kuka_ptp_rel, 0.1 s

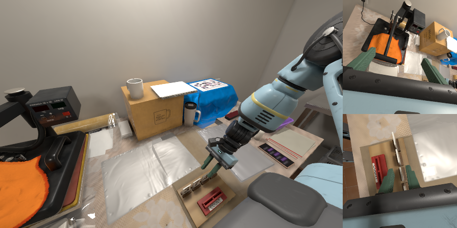R joints -12 143 -14 125 -156 -25 34, 354 -305 103, 2 55 -84, 100 -1 2, 28. L joints 45 105 41 112 114 -88 -139, 367 398 580, 75 -17 -64, -2 -97 24, 110. Torso joints 409. Base. Head -29 34. Camera 190 -43 574, 73 -40 -56, -48 -88 0

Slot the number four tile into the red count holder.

R: PTP_REL {A1 -0.33, A2 -0.30, A3 -0.01, A4 -0.18, A5 -0.09, A6 0.10, A7 -0.24}
L: PTP_REL {A1 -0.03, A2 0.07, A3 0.01, A4 0.02, A5 0.03, A6 0.05, A7 0.04}
